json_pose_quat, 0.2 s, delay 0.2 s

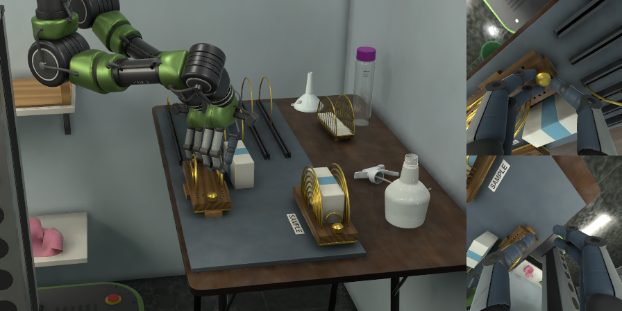R 404 -374 188, 0 0 -100, -64 -77 0, 28, tips 0 -23 145, 12 22 146, -12 22 146. L 399 -74 62, -1 1 -100, 64 77 0, 13, tips 0 17 144, 12 -20 147, -12 -6 144. Base. Camera 180 -1815 888, 15 89 -43, 99 -17 1
{"right": {"position": [0.404, -0.374, 0.188], "rotation": [0.002, 0.940, -0.340, 0.000], "gripper": 0.028, "thumb": [0.000, -0.023, 0.145], "index": [0.012, 0.022, 0.146], "middle": [-0.012, 0.022, 0.146]}, "left": {"position": [0.399, -0.074, 0.062], "rotation": [0.005, -0.339, -0.941, -0.001], "gripper": 0.013, "thumb": [0.000, 0.017, 0.144], "index": [0.012, -0.020, 0.147], "middle": [-0.012, -0.006, 0.144]}, "base": [0.000, 0.000, 0.000]}

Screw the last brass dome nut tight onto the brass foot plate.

{"right": {"thumb": [0.000, -0.024, 0.145], "middle": [-0.012, 0.023, 0.146]}, "left": {"position": [0.398, -0.074, 0.061], "rotation": [0.005, -0.341, -0.940, -0.002], "gripper": 0.029, "thumb": [0.000, 0.022, 0.145], "index": [0.012, -0.024, 0.146], "middle": [-0.012, -0.026, 0.146]}}
